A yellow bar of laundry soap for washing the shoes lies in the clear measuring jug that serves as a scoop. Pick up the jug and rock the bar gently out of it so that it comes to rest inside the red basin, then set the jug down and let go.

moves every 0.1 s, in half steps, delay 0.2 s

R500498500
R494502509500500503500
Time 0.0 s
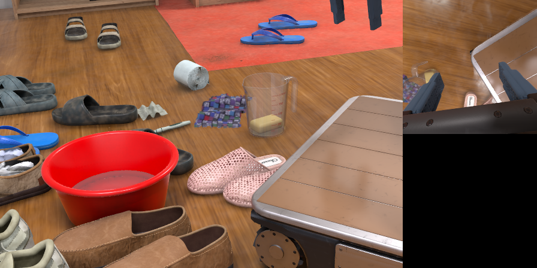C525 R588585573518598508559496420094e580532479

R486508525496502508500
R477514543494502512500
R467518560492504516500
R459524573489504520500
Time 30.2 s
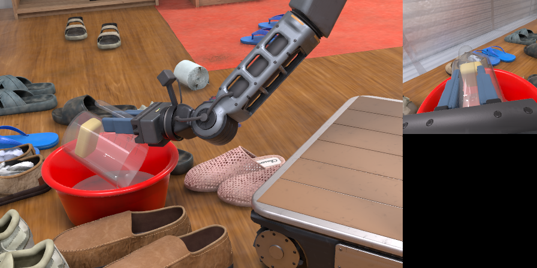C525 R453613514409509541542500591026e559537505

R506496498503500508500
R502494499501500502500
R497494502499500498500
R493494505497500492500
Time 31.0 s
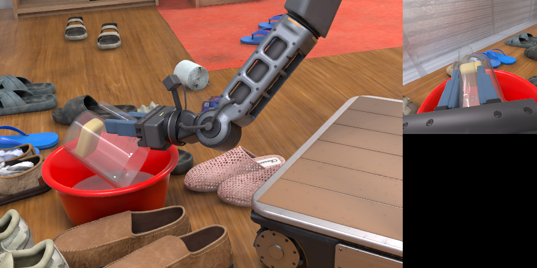C525 R453613514409510541542500591026e560537505

R495494503498500494500
R500494500501500502500
R503494498502500506500
R508496494504500509500
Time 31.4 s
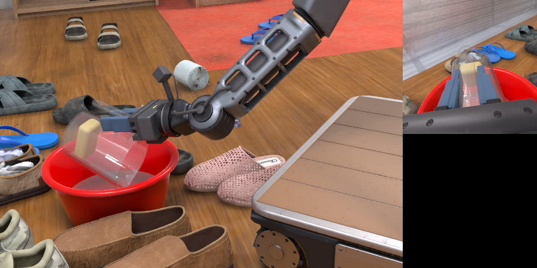C525 R451613515410517541542500591026e563537505

R513498494506500513500
R514500492506500515500
R513500494506500515500
R508496494505500511500
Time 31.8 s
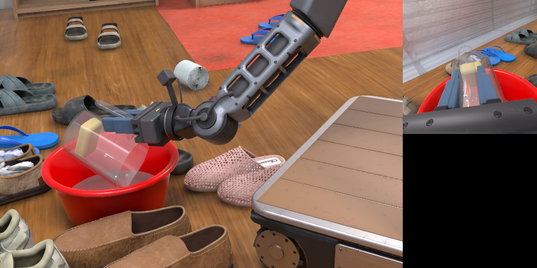C525 R453613514409509541542500591026e559537505

R506496498503500508500
R504496499
R502494499502500503500
hold
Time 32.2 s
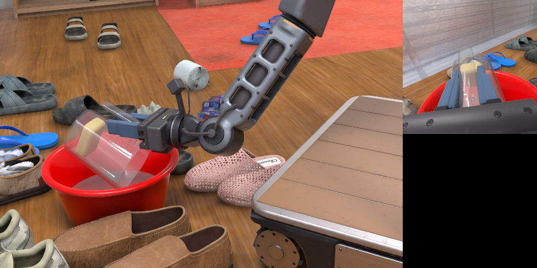C525 R455613513409502541541500591026e553536505

hold
R498496501499500498500
R495494503497500495500
R492494506494500492500
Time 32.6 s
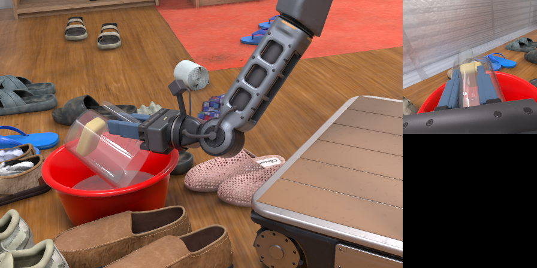C525 R455613513409502541542500591026e554536505

R490492507496500491500
R489492508496500488500
R487490506495500489500
R491492504497500492500
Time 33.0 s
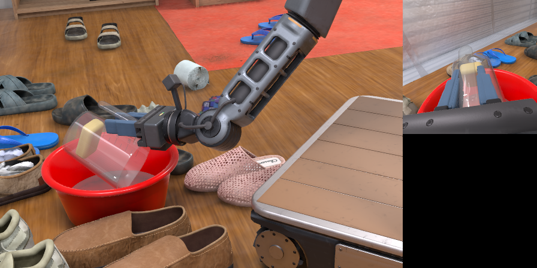C525 R453613514410512541542500591026e561537505

R495494503499500496500
R498494501500500500500
R503494498502500506500
R509496496504500509500
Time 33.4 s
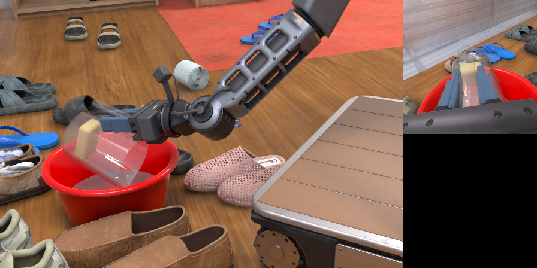C525 R451613515410517541542500591026e564537505

R513498494505500514500
R514500492506500515500
R514498492508500514500
R511496495505500511500
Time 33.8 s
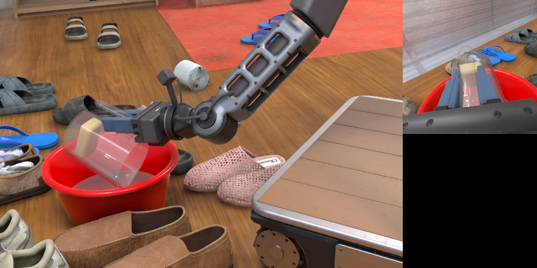C525 R453613514409510541542501591026e559537505

R505496497503500508500
R500496500500500503500
R497494502499500498500
R493494505497500492500
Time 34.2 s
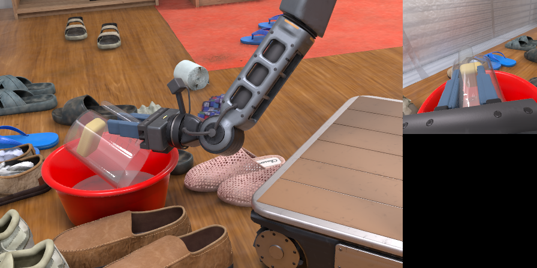C525 R455613513409503541541500591026e554536505

R489492505495500489500
R489492508496500488500
R489492508496500488500
R491492504497500492500
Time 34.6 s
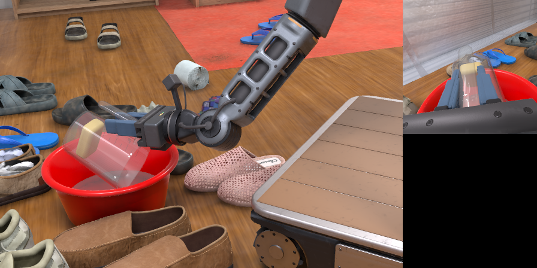C525 R453613514410512541542500591026e561537505

R495492503497500495500
R498494501500500500500
R503496498502500506500
R510498493505500511500
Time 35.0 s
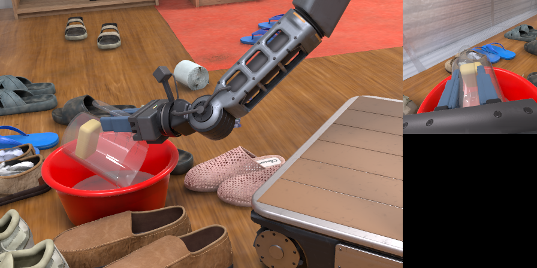C525 R451613515410518541541500591026e564537505

R513496494505500514500
R513498494506500515500
R513498494508500514500
R509496496505500511500
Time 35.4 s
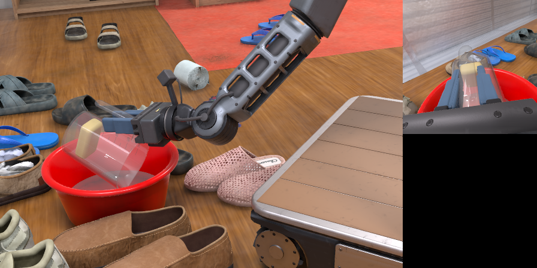C525 R454613514409508541542501591026e559537505

R507498495503500508500
R502496499500500503500
R497494502499500498500
R493494505497500492500
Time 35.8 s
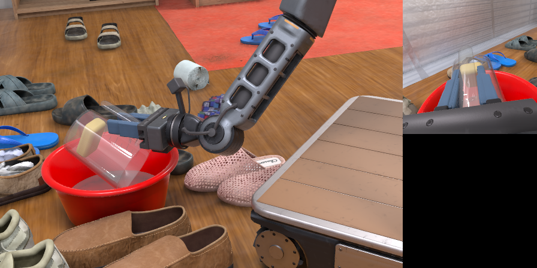C525 R455613513409503541541501591026e554536505

R487492506496500488500
R489492508496500488500
R489490508495500489500
R491492504495500493500
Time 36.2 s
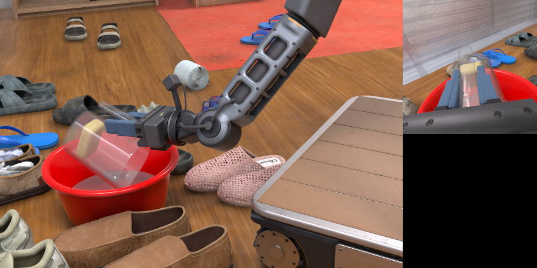C525 R453613514410512541542500591026e561537505

R495494503497500495500
R500494500500500500500
R503494498503500505500
R508496494505500511500
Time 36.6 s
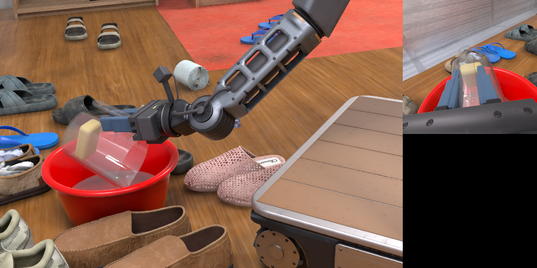C525 R451613515410517541542501591026e564537505

R513498494505500514500
R514500492505500514500
R514498492508500514500
R509496496506500513500
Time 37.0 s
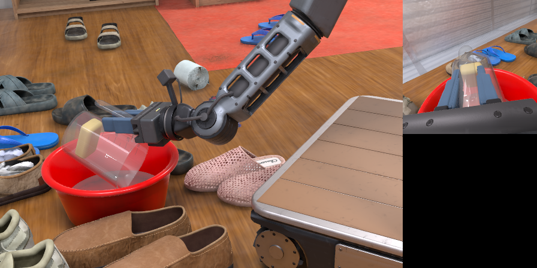C525 R453613514410510541542501591026e559537505

R508496497503500508500
R504496499501500504500
hold
hold
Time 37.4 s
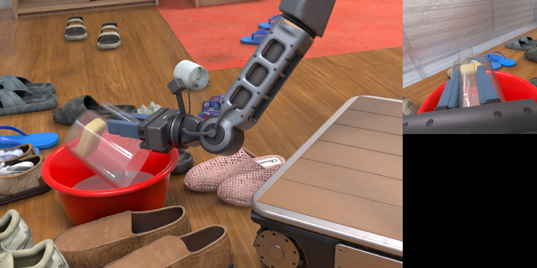C525 R455613513409502542542501591026e554536505

hold
R497494500502500499500
R494494502500500497500
R491492504497500492500
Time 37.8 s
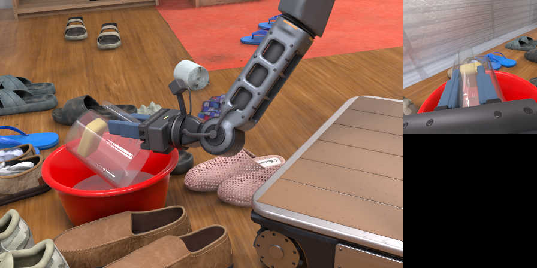C525 R455613513409503541541500591026e555536505

R489492508495500489500
R489492508495500489500
R487492506496500491500
R491492504497500492500
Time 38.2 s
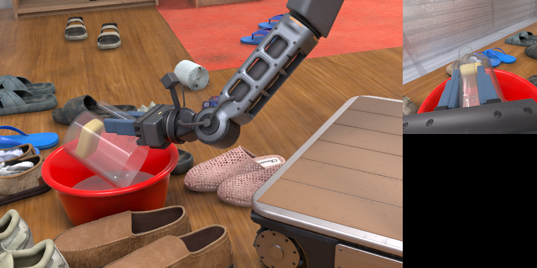C525 R452613514410513541541500591026e561537505

R495492503498500494500
R500494500500500500500
R503494498502500506500
R508498494504500509500
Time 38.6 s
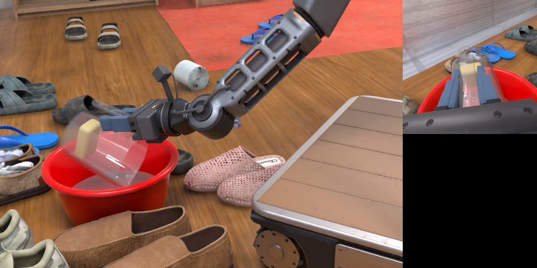C525 R451613515410517541541500591026e564537505

R513498494506500513500
R514498492506500515500
R514498492506500515500
R509498496505500511500
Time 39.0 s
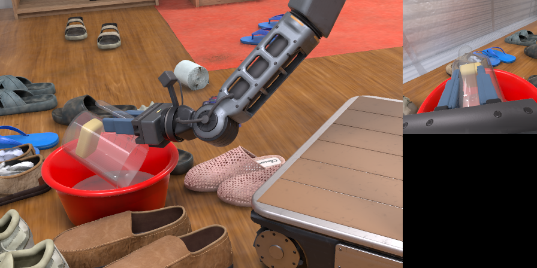C525 R454613513409508541541500591026e559537505

R506496498503500508500
R503496500501500502500
R496494501499500498500
R492494503497500492500
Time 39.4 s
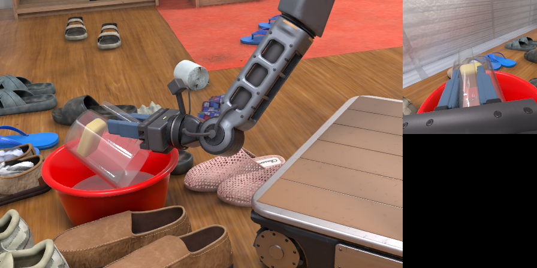C525 R455613513409503541541500591026e554536505

R487490506495500489500
R490492510495500489500
R489490508495500489500
R491492504497500492500
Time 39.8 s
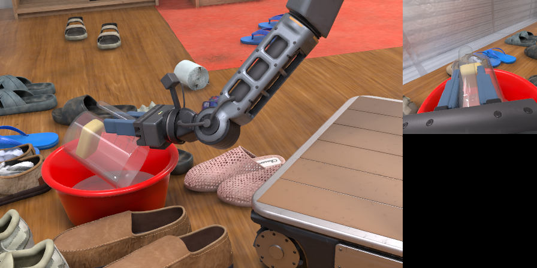C525 R453613514410511541541500591026e561537505

R495494503499500496500
R498494501
R503496498502500506500
R508496494504500509500
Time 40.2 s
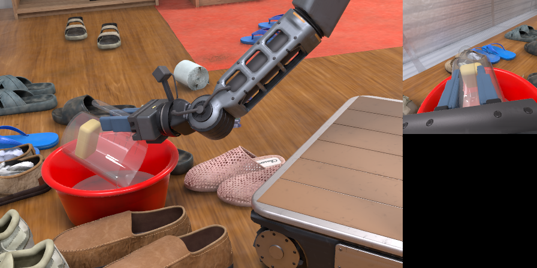C525 R451613515410517541541500591026e564537505

R513498494506500513500
R514500492506500515500
R514498492506500515500
R511496495505500511500
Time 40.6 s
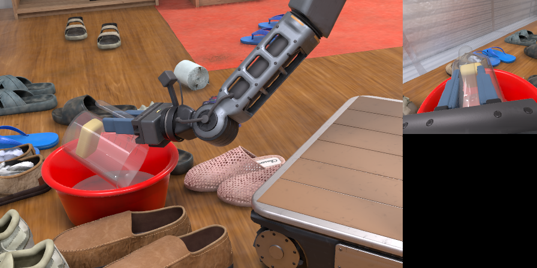C525 R454613514409508541541500591026e558537505

R506496498503500508500
R500496500500500503500
R496494501499500498500
R493494505497500492500
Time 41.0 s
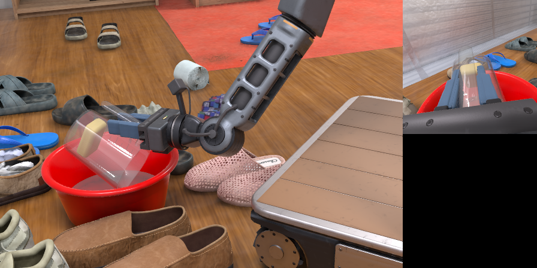C525 R455613513409503541541500591026e554536505

R489492508495500489500
R489492508496500488500
R489490505496500488500
R492492506497500492500
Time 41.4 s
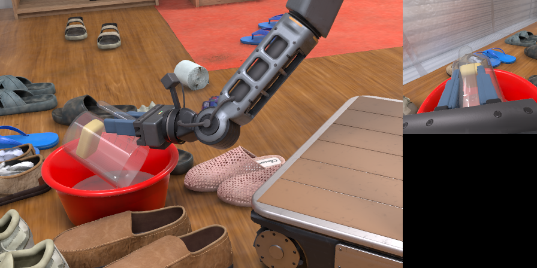C525 R453613514410511541541500591026e561537505

R495494503498500497500
R498494501
R503494498501500504500
R508496494504500509500
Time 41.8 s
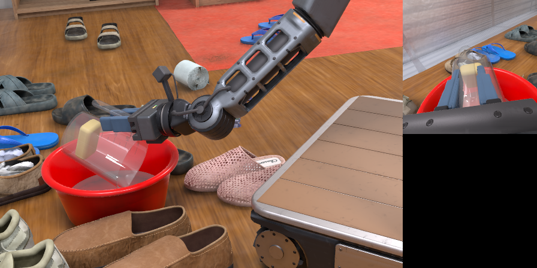C525 R451613515410517541541500591026e563537505

R513498494508500514500
R514498492506500515500
R514498492506500515500
R510498493505500511500
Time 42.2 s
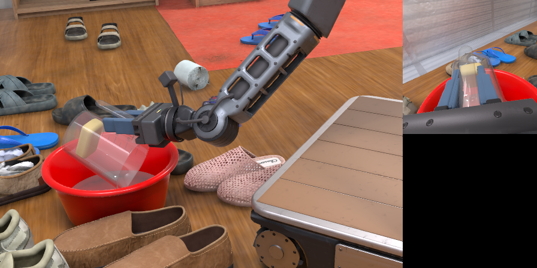C525 R454613514409508541541500591026e559537505

R506496498503500508500
hold
hold
R500496500501500502500
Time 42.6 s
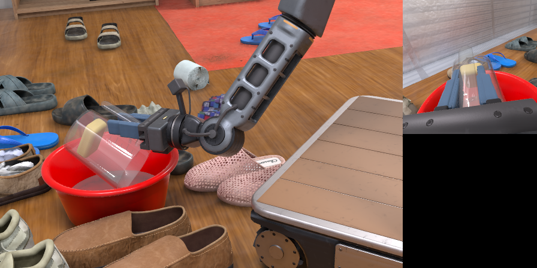C525 R455613513409502541541500591026e554536505

hold
hold
R503492500
R503492500500500500500
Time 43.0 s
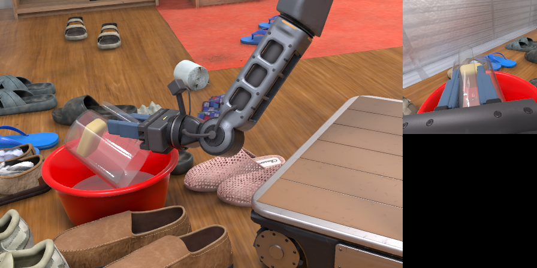C525 R455613513409502541541500591026e553536505

R497492502498500497500
R489490505496500491500
R490492507495500489500
R490492507495500489500
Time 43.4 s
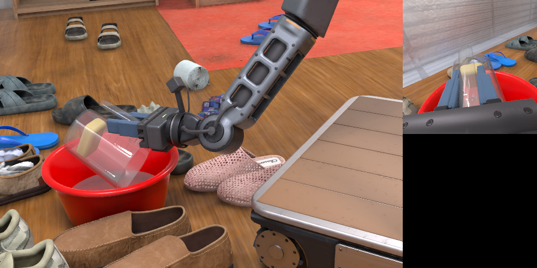C525 R454613514409508541541500591026e559537505

R492492506496500491500
R493492505
R498494501
R503494498503500505500
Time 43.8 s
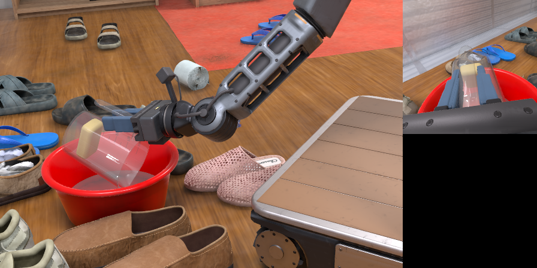C525 R452612515410515541541500591026e564537505

R510496493504500509500
R511498492505500514500
R514500492506500515500
R514500495508500514500
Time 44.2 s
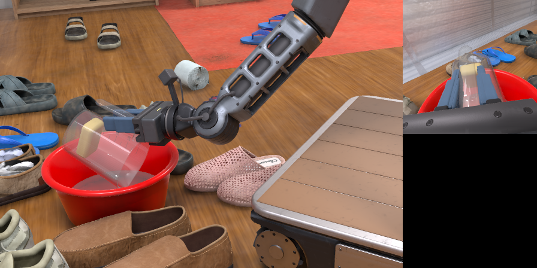C525 R454613513409507541541500591026e561537505

R511498495505500511500
R505496497503500508500
hold
R496494501499500498500
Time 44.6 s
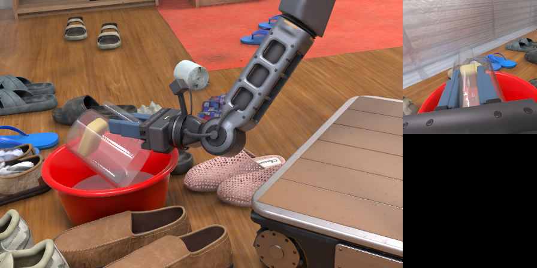C525 R456613513409501541541500591026e553536505

R493494505496500491500
R489490508495500489500
R487490509495500489500
R487490506495500489500
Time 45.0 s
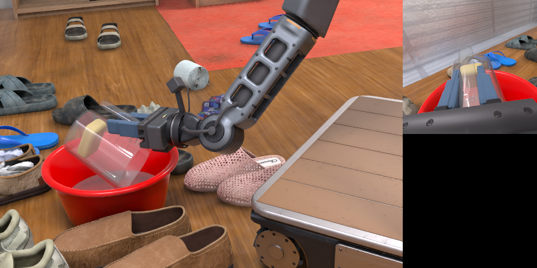C525 R454613513409507541541500591026e559537505

R492492506496500491500
R495492503
R500494500
R505496497503500505500
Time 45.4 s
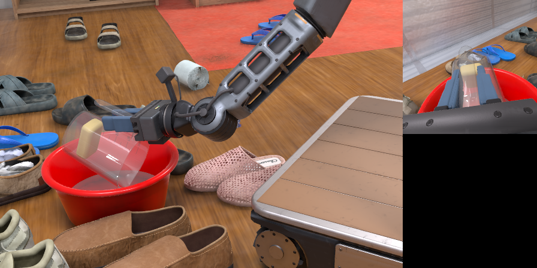C525 R452612514410515541541500591026e564537505

R509498496504500509500
R511498495505500514500
R514498492506500515500
R513498491508500514500
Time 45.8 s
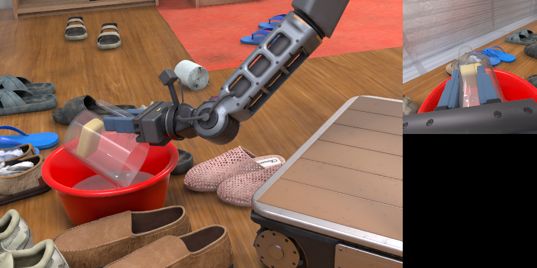C525 R454613514409507541541500591026e561537505

R509498496505500511500
R505496497503500508500
R502496499
R497494502499500498500
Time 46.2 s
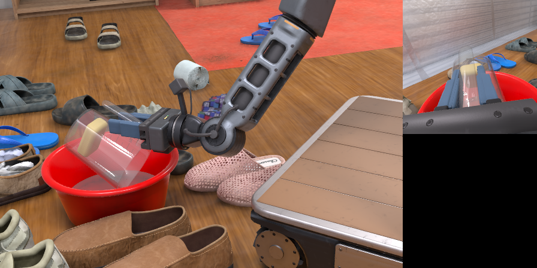C525 R456613513409501541541500591026e554536505

R493494505496500491500
R490492507495500489500
R487490509495500489500
R489490508495500489500
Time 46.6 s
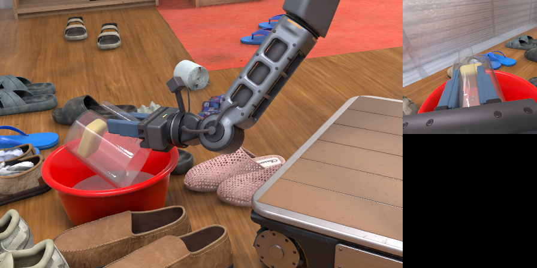C525 R454613513409507541541500591026e559537505

R492492506497500492500
R495494503499500496500
R498494501500500500500
R505494497502500506500
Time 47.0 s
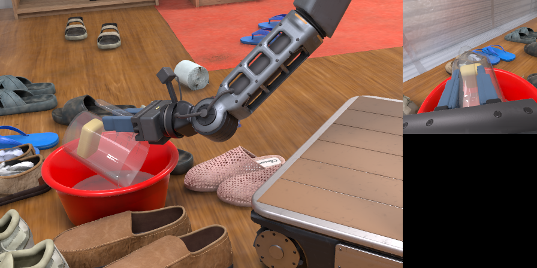C525 R452612515410515541541500591026e564537505

R510496493505500511500
R511498492506500513500
R513500494505500514500
R513500494505500514500
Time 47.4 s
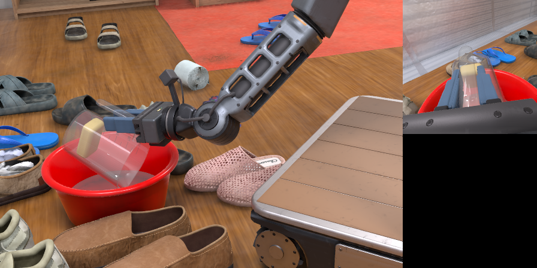C525 R454612514409509541541500591026e561537505

R509498496505500511500
R507496495504500509500
hold
hold
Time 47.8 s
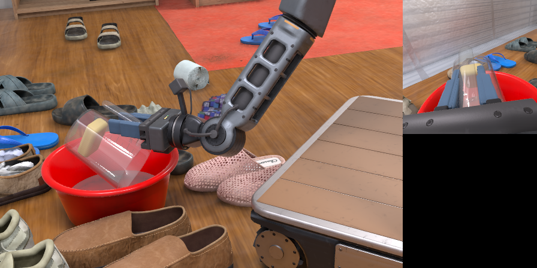C525 R456613512409500541541500591026e553536505

hold
hold
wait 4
R502490499
R500486500500500500500
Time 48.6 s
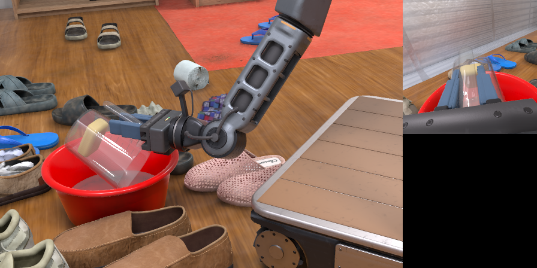C525 R456613513409500541541500591026e552536505

R495488503498500494500
R490488507496500491500
R489490508495500489500
R489490508495500489500
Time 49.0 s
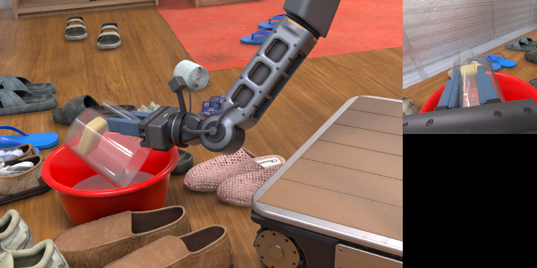C525 R455612513409505541541500591026e560537505

R492492506497500492500
R495494503499500496500
R500494500
R503496498502500506500
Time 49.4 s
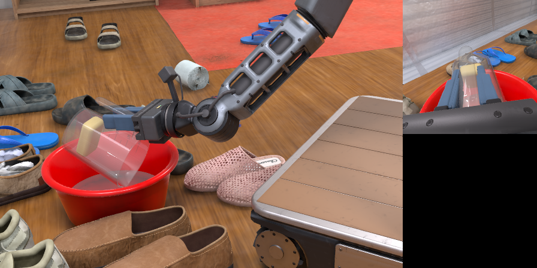C525 R453611514410513541541500591026e564537504

R509498496502500510500
R513498494506500513500
R515500490508500514500
R511498492506500515500
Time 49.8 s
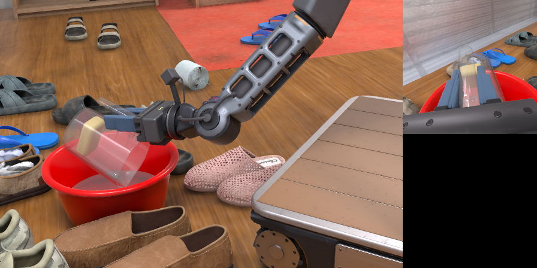C525 R454611513409507541541500591026e561537505

R509496496504500512500
R506496498503500508500
R503496500501500502500
R496494501499500498500
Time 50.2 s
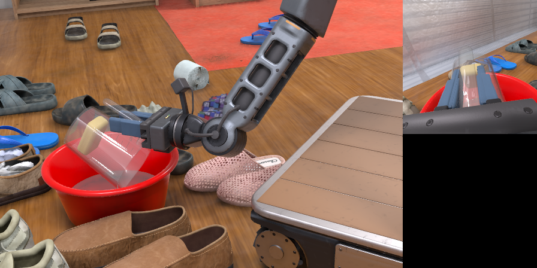C525 R456612512409499541541500591026e554536505

R493494505497500492500
R489492508496500491500
R489490508495500489500
R487490506496500488500
